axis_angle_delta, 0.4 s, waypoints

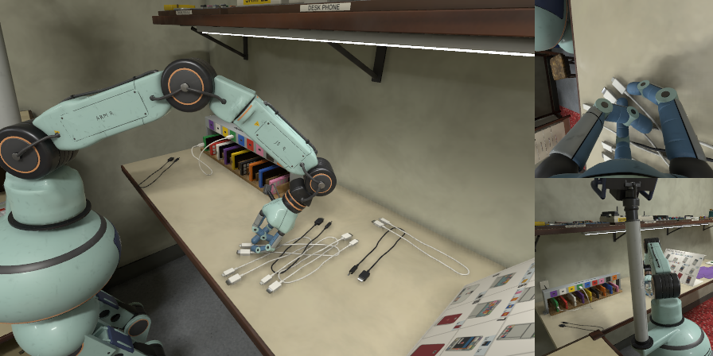R 356 -286 16, -50 37 -78, 63 -46 -62, 24, tips 0 29 102, 14 6 145, -15 6 145. Base. Camera 2 -806 536, 54 70 -46, 80 -60 1

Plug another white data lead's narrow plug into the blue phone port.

position: -0.1 0.1 -0.6; rotation: -0.23 -0.94 -0.24 0.7; gripper: 3.6; thumb: 0.0 0.0 0.0; index: 0.3 1.4 0.5; middle: -0.1 1.4 0.5
